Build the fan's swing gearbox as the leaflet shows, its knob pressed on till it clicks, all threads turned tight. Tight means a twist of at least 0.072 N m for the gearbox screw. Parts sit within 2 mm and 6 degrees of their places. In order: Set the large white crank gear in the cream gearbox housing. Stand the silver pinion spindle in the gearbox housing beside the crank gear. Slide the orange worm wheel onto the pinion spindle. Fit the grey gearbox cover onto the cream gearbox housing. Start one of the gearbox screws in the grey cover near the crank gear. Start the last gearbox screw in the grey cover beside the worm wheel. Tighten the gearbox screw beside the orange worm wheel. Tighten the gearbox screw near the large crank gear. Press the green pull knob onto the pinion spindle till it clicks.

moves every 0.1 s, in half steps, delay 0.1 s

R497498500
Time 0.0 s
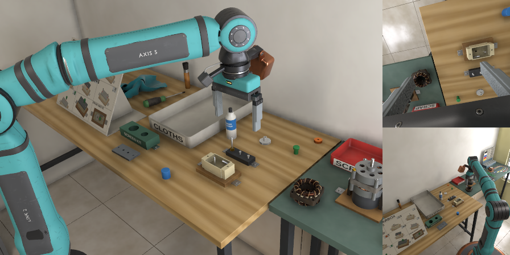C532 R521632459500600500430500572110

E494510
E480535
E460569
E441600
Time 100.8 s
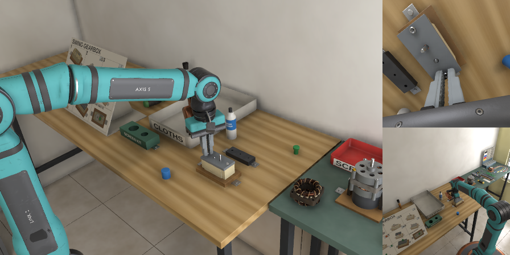C532 R500681497500600500404500471008

R498498500500640498500
R498496500500640500500
R498496500500640500500
R497496499500642500500
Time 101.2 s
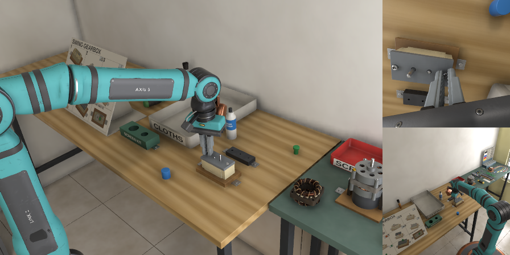C532 R500681497500600500414500551008

R497496500499642498500
R497496500499642499500
R498496499498642499500
R498496499500642500500
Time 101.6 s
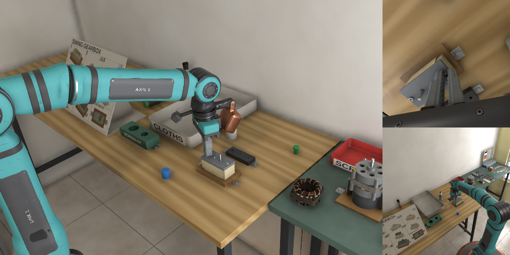C532 R500681497500600500479500598008

R498496500500642500500
R498496500500640500500
R498496501500640500500
R498496501500640500500
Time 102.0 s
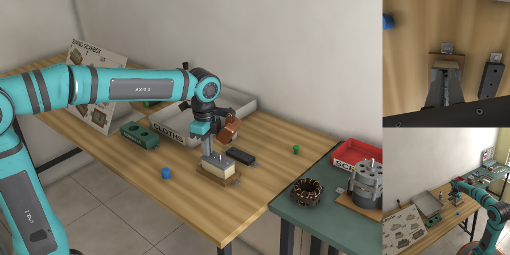C532 R500681497500600500558500581008

R497496500500642500500
R497496500500642500500
R497496501500642500500
R498496500500642500500
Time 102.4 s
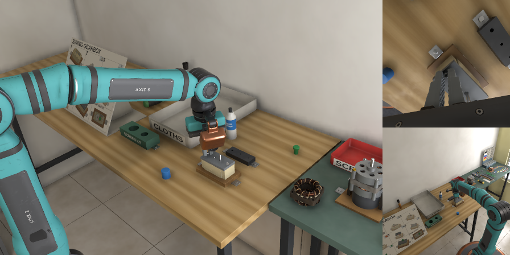C532 R500682497500600500599500512008

R498496500500642500500
R498496500500634500510
R498496501500594500506
R498496501500550500500
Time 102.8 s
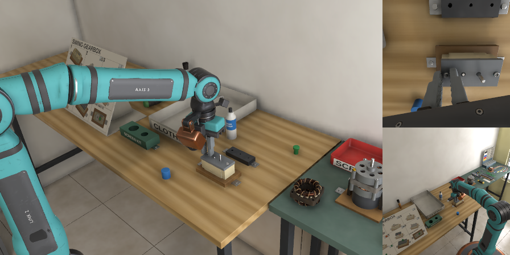C532 R500681497500600500577500437017

hold
hold
hold
R499498499501454501500
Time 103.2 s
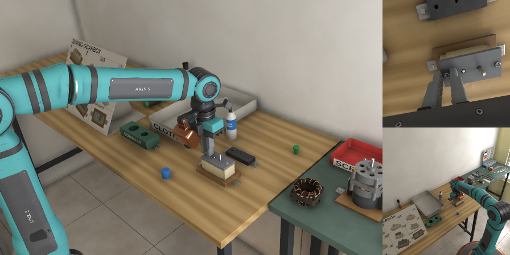C532 R500681497500600500568500427014

R499498499501408501500
R499498499500372500500
R499498498500360500500
R497498499500358500500
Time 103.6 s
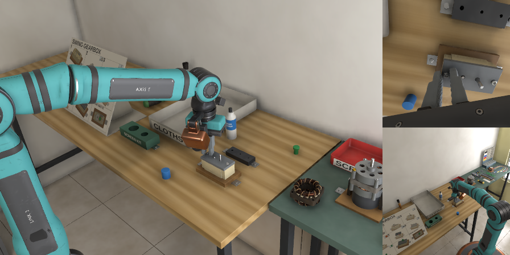C532 R501681497500600500595500469014

R498498498500358500500
R498498498500360498500
R498498500500360498500
R498498499501358498500
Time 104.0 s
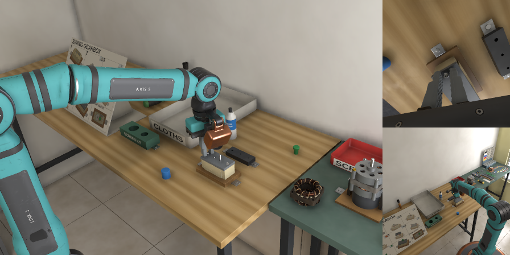C532 R500681497500600500587500549014

R498498499500358500500
R499498499500358500500
R499498498500358500500
R498498501500358500500
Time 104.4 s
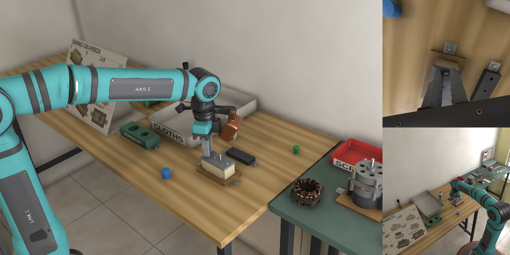C532 R500681497500600499522501598014

R498498500502360500500
R498496500502360500500
R499496498502360501500
R498498499500358500500
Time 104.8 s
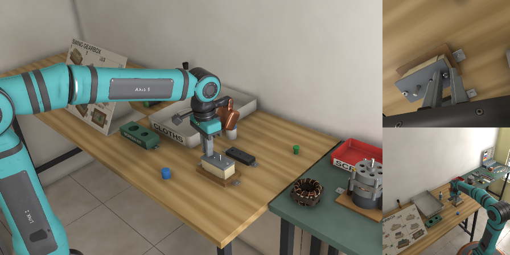C532 R500681497500600500443500582014

R498498499500358500500
R497498500500358500500
R499498498500358500500
R498498499500358500500
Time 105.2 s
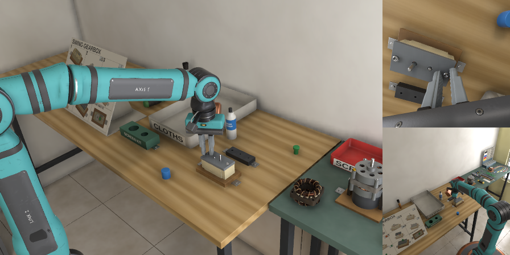C532 R500681497500600500401500514014

R500498500500360500500
R498498500500360500500
R498498499500360500500
R498498499500358500500
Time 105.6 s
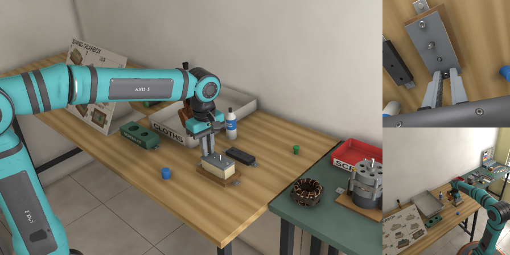C532 R500681497500600500430500429014

R499498499500358500500
R500498500500358500500
R498498501500366500500
R498498500500404500500
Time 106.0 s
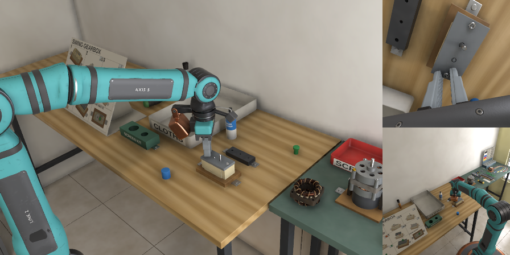C532 R501681497500600500504500400014

hold
hold
R499498498500498500486
hold
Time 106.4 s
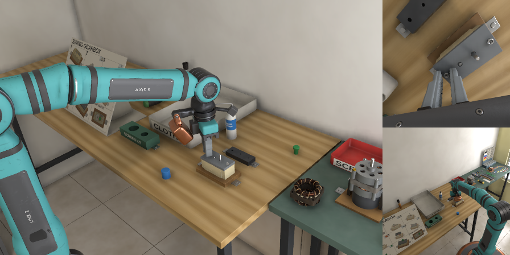C532 R500681497500600500526500404014

hold
R498496499
R498496499500508500500
R498498499500546500500
R498498499500590500500
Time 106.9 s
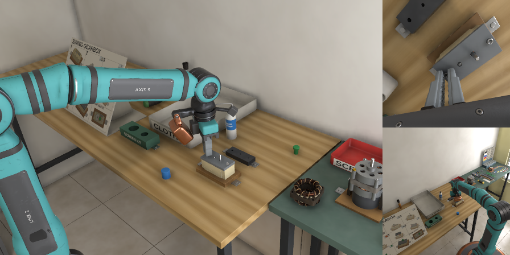C532 R500681497500600500524500403008

R498498500500624500500
R498498500500636500500
R498498500500640500500
R498498501500642500500
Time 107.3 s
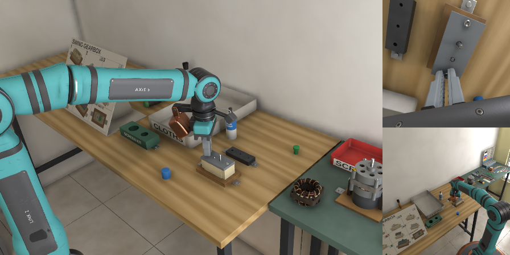C532 R500681497500600500466500406008

R497496499500642500500
R499496499500642500500
R498496499501640498500
R498496499501640498500
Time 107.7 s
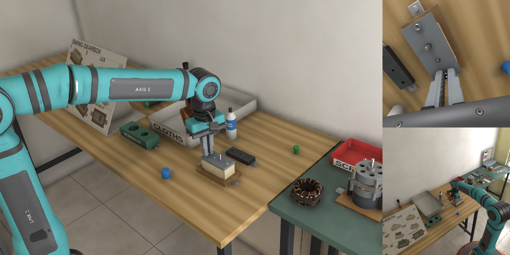C532 R500681497500600500404500471008

R498496500500642498500
R498496500500642500500
R498496500500642500500
R500496500500640500500
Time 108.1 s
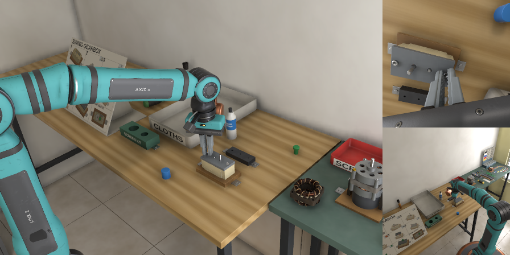C532 R500681497500600500409500542008

R500496500500642500500
R500496500499642499500
R500496500498642499500
R498496499499640497500
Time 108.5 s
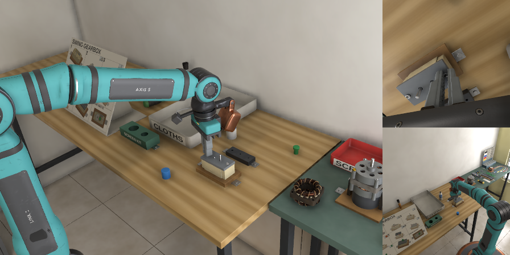C532 R500681497499600500470500595008

R498496500500640498500
R500496500500642498500
R500496500500642500500
R499496498500642500500
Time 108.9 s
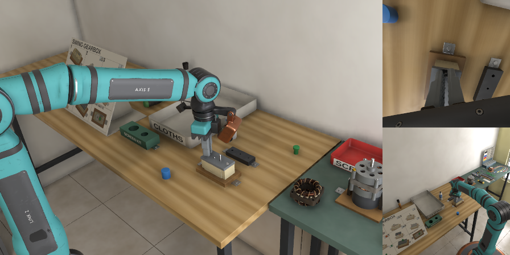C532 R500681497500600500558500581008

R499496499500640500500
R498496499500640500500
R498496499500642500500
R498496500500642500500
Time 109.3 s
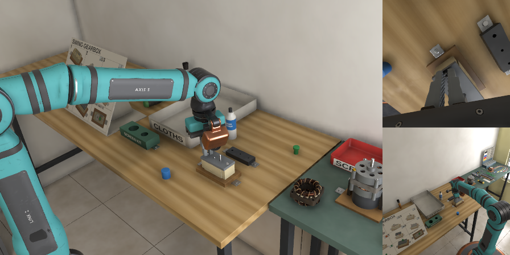C532 R500682497500600500597500523008

R498496500500642500500
R498496498500634500510
R497496499501596502507
hold
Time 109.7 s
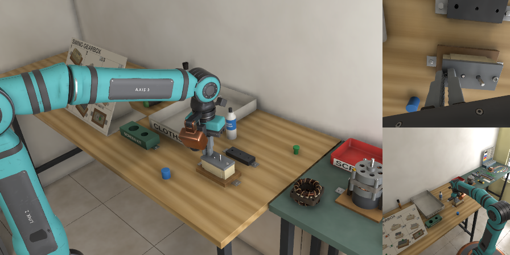C532 R500681497500600500583500444009

R500498500
R500498500500502500500
hold
hold
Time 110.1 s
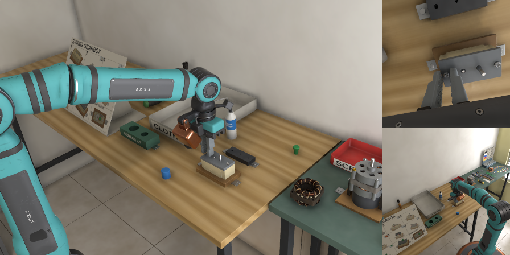C532 R501681497500600500568500427015

R499498499500458500500
R499498499500416500500
R499498499500382500500
R497498500500372500500
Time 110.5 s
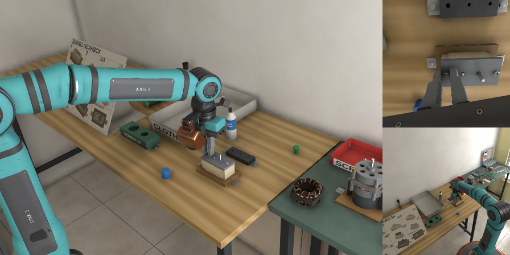C532 R501681497499600500586500449015

R497498499500370500500
R498498499502370499500
R498498498502370500500
R498498500500370498500
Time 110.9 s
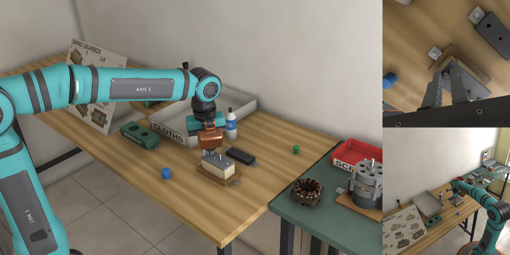C532 R500681497499600500598501522015

R498498499501370498500
R498498499501370498500
R498498499500370500500
R499498498500370500500
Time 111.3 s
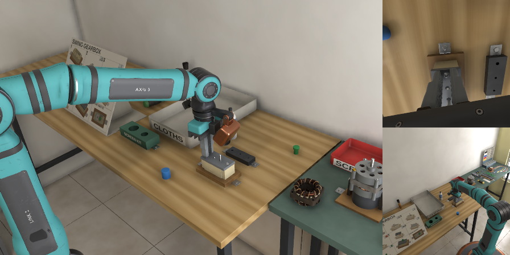C532 R500681497500600500547500588015

R498498501500372500500
R498498501502372499500
R498498500502370500500
R498498498500370500500
